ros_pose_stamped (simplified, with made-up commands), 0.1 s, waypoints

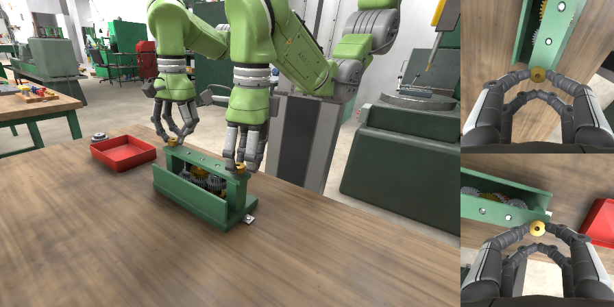R 490 -108 967, 0 0 -100, 26 -97 0, 22, tips 19 -18 147, 18 19 147, -18 6 142, -18 -5 142. L 505 107 967, 0 0 -100, -96 -29 0, 22, tips 18 19 147, 18 -18 146, -18 -5 142, -18 6 142. Base. Camera 832 311 1176, -72 -54 -44, -61 79 3
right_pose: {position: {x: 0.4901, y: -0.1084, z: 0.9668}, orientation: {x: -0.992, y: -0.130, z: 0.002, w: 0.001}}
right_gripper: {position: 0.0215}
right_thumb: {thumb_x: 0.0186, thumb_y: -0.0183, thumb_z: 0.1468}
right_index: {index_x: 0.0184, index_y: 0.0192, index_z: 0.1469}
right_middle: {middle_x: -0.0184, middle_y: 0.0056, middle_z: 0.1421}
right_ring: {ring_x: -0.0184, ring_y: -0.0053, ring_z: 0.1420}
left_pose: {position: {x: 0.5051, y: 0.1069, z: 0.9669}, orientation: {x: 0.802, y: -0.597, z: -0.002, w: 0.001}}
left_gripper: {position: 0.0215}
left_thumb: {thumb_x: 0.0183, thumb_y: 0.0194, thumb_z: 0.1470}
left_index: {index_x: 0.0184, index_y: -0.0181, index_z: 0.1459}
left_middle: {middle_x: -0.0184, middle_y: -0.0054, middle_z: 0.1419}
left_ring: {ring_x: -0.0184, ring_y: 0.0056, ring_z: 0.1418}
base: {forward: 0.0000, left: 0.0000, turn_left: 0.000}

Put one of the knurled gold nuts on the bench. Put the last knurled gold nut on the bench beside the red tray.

right_pose: {position: {x: 0.4938, y: -0.1168, z: 0.9688}, orientation: {x: -0.911, y: -0.412, z: 0.003, w: 0.001}}
right_gripper: {position: 0.0065}
right_thumb: {thumb_x: 0.0188, thumb_y: 0.0014, thumb_z: 0.1385}
right_index: {index_x: 0.0194, index_y: -0.0098, index_z: 0.1339}
right_middle: {middle_x: -0.0184, middle_y: -0.0072, middle_z: 0.1351}
right_ring: {ring_x: -0.0184, ring_y: 0.0077, ring_z: 0.1351}
left_pose: {position: {x: 0.4977, y: 0.1019, z: 0.9688}, orientation: {x: 0.940, y: -0.340, z: 0.002, w: 0.001}}
left_gripper: {position: 0.0077}
left_thumb: {thumb_x: 0.0182, thumb_y: -0.0016, thumb_z: 0.1380}
left_index: {index_x: 0.0184, index_y: 0.0065, index_z: 0.1347}
left_middle: {middle_x: -0.0184, middle_y: 0.0063, middle_z: 0.1361}
left_ring: {ring_x: -0.0184, ring_y: -0.0061, ring_z: 0.1361}
base: {forward: 0.0009, left: 0.0004, turn_left: 0.000}
